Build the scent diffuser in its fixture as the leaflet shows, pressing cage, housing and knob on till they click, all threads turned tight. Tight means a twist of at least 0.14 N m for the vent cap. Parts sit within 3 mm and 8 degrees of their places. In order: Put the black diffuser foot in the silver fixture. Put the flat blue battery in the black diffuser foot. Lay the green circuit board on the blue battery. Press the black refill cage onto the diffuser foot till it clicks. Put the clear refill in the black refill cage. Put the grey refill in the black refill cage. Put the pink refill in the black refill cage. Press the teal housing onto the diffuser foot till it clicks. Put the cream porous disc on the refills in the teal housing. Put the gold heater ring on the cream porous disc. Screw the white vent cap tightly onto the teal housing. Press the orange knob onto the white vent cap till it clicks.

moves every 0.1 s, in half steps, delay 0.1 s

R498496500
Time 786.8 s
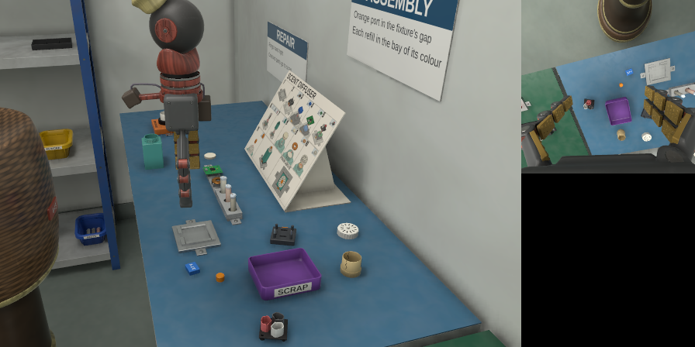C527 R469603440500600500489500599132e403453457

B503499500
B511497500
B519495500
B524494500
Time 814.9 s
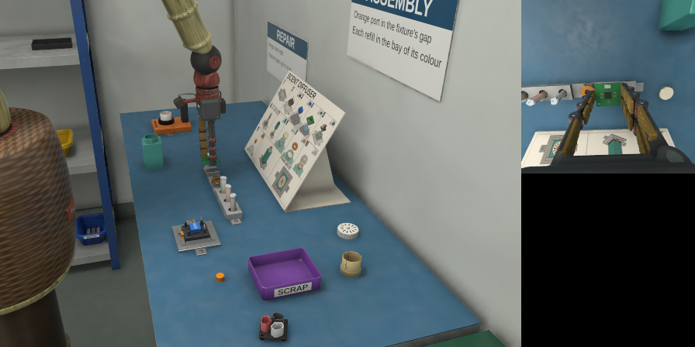C527 R465645567500600500470500596050e423485527

R494476366
R493484356498502500500
R493490352
R493498352498502500500
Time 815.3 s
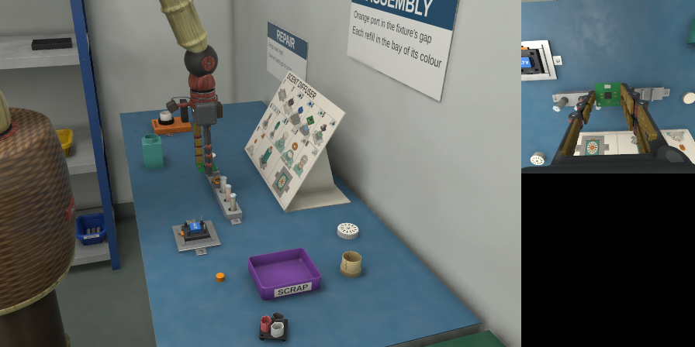C527 R465642544500600501471499596050e424479516

R493506354
R493512362
R492516372498502500500
R496518392
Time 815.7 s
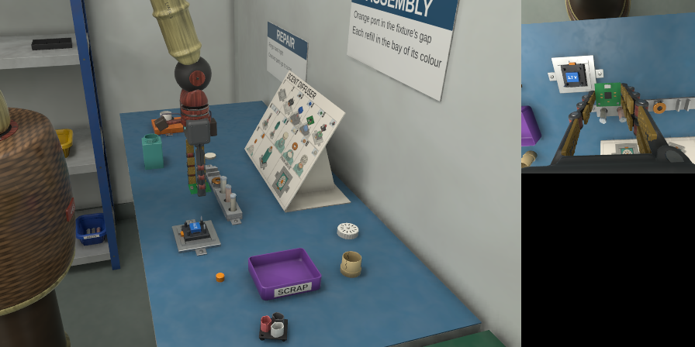C527 R463643512500600501472499596050e429476496

R495522414
R498524442
R497526464
R499518484
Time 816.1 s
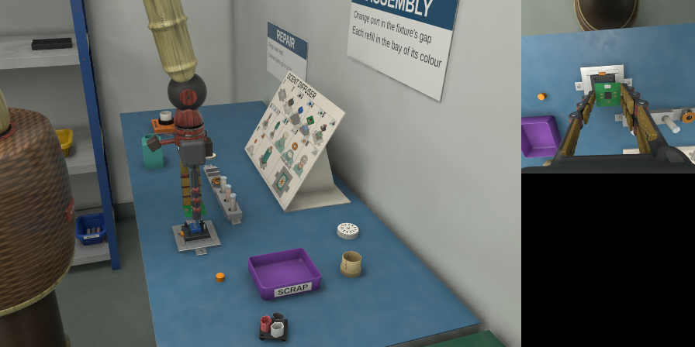C527 R463647497500600501473499596050e432478489

R498508494
R500500498
hold
hold
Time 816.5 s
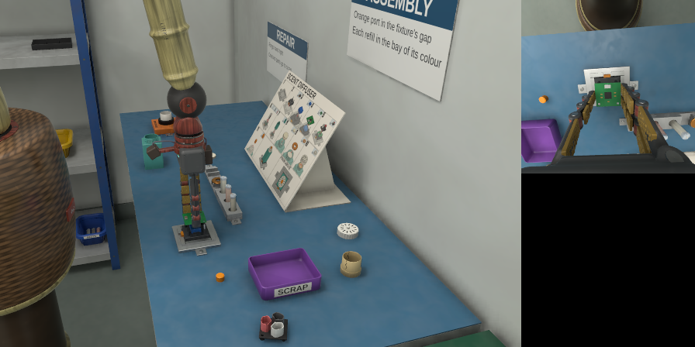C527 R463650495500600500472500596050e433480488

hold
R498500498
R498504498500498500500
R498508498500496500500
R500510500
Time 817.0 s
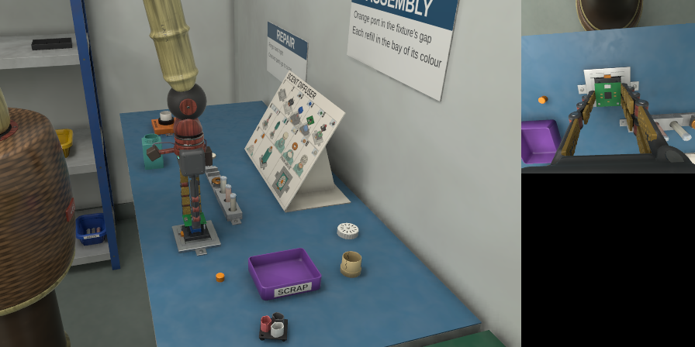C527 R463651495500600500471500596050e434481489

R500510500
R498510498
R496510498
R496510498
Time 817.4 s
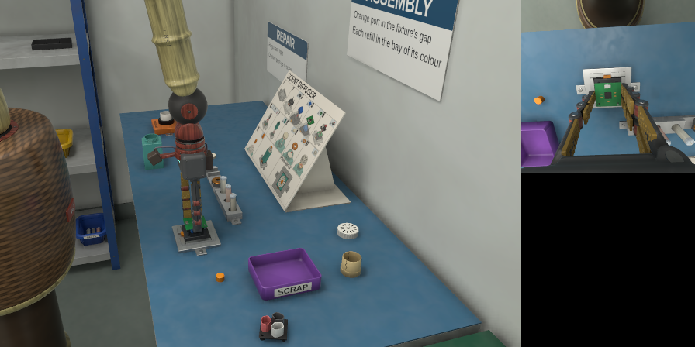C527 R463654495500600500471500596050e435483489

R498506498
hold
hold
R498498498500500498511
hold
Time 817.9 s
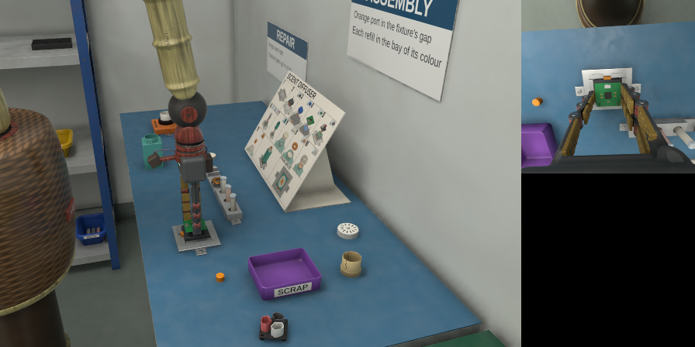C527 R463655495500600500471500596050e436485489

hold
hold
hold
hold
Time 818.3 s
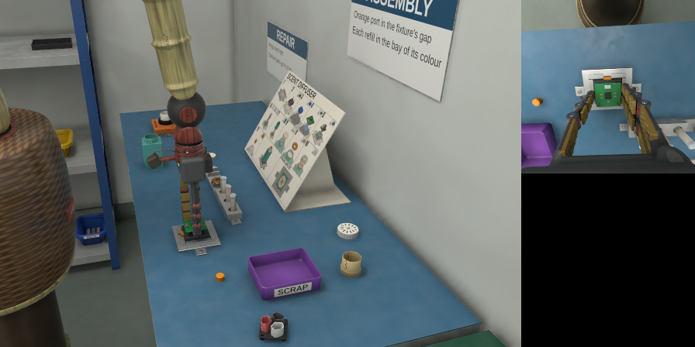C527 R463655495500600500471500596059e436485489

hold
hold
R500474496
R502454492
R509452482500496500500
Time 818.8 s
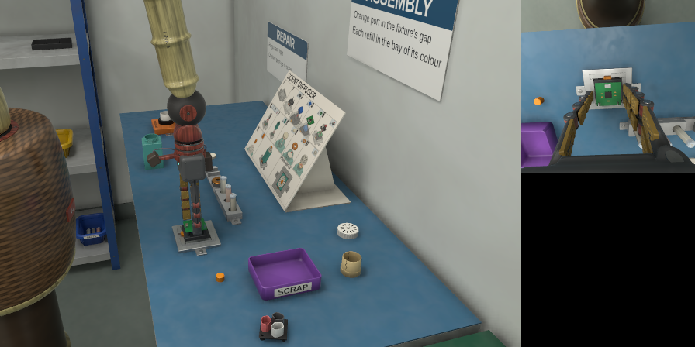C527 R463653495501600500471500596061e435484489

R515466466500492502500
R530476447500482502500
R542478429500474500500
R551482410500464500500
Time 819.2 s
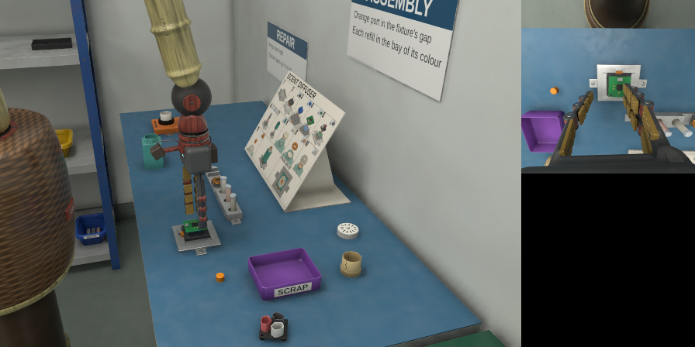C527 R467646488500600500463500593061e433478484

R561482394498454498500
R566486382498444500500
R568490378498438500500
R572492378498436500500
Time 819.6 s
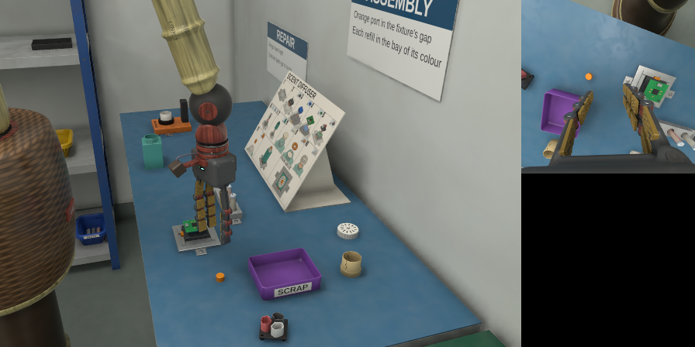C527 R480644467500600501434499575061e436478470

R572496378498436498500
R572498378498436498500
R568502380498438498500
R566506388498446498500
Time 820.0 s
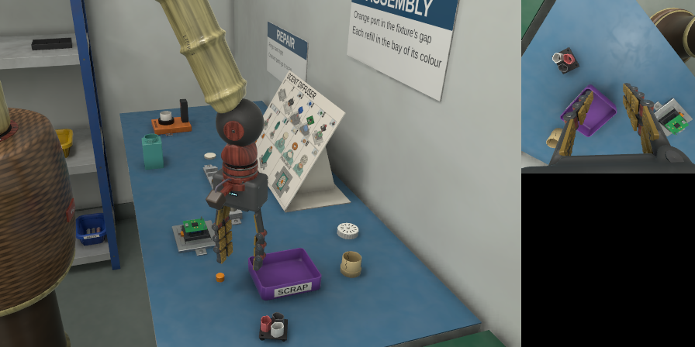C527 R496644440500600501406499535061e441485451

R557510400496456498500
R547512419496466498500
R538514437498476498500
R523518461498486500500
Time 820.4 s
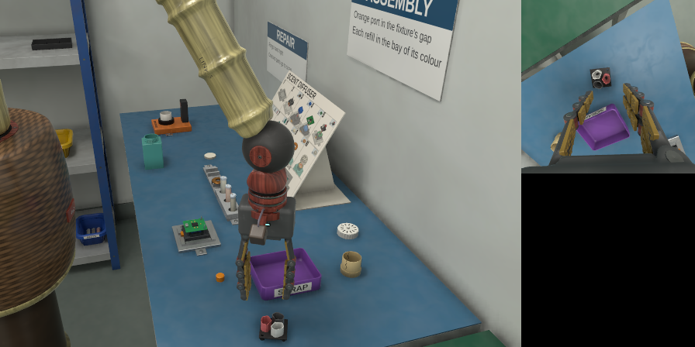C527 R506646423500600501401500512061e444492443

R515520476
R504516492
R500508500498500498500
hold
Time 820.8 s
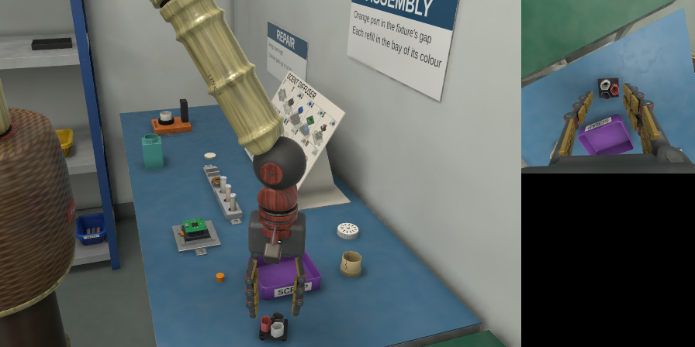C527 R509651419500600500400500508061e447498440

hold
hold
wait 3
R498496504
hold
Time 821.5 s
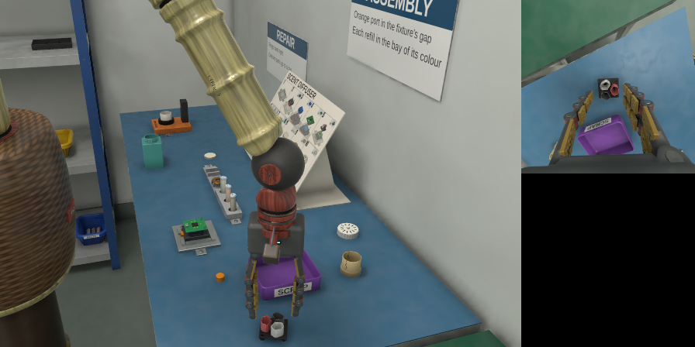C527 R509651419500600500400500508061e447498440

R498496504
hold
hold
R496512502
R496528504
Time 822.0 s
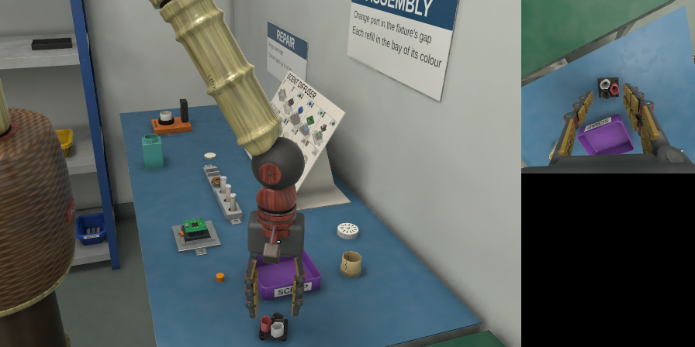C527 R509651419500600500400500508061e447498440

R496540504
R500538502
R498534500
R498526502
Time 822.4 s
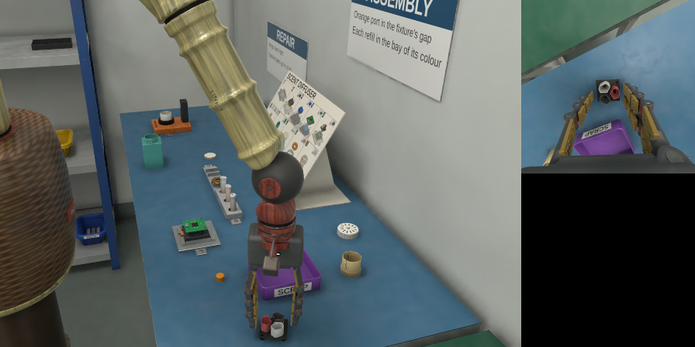C527 R509658419500600500400500508061e449503439

R498512502
R498502502
hold
hold
